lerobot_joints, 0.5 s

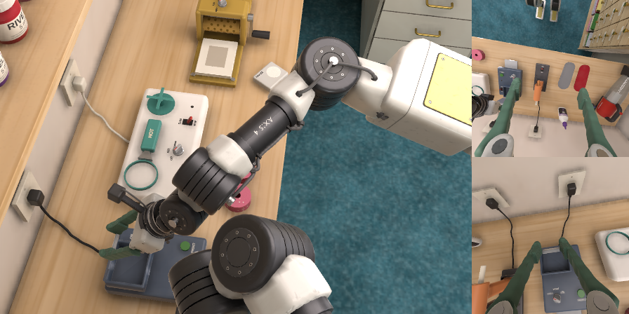R joints 134 10 -106 72 -62 -19 -29, 819 -88 177, 65 1 -76, 1 -100 0, 39. L joints 169 9 -118 80 -84 50 151, 576 136 372, 0 0 -100, 0 100 0, 124. Torso joints 412. Camera 525 336 1222, 7 -53 -85, -99 -15 1
{"right_j1.pos": 133.8, "right_j2.pos": 9.6, "right_j3.pos": -105.9, "right_j4.pos": 72.4, "right_j5.pos": -61.8, "right_j6.pos": -19.0, "right_j7.pos": -28.9, "right_grip.pos": 31, "left_j1.pos": 168.9, "left_j2.pos": 9.1, "left_j3.pos": -118.0, "left_j4.pos": 79.6, "left_j5.pos": -83.7, "left_j6.pos": 49.8, "left_j7.pos": 151.1, "left_grip.pos": 100, "t1.pos": 411.5}

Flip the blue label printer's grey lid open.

{"right_j1.pos": 132.7, "right_j2.pos": 4.4, "right_j3.pos": -106.5, "right_j4.pos": 56.6, "right_j5.pos": -60.0, "right_j6.pos": -11.8, "right_j7.pos": -37.4, "right_grip.pos": 45, "left_j1.pos": 168.8, "left_j2.pos": 9.2, "left_j3.pos": -118.0, "left_j4.pos": 79.7, "left_j5.pos": -83.7, "left_j6.pos": 49.7, "left_j7.pos": 151.1, "left_grip.pos": 100, "t1.pos": 411.6}
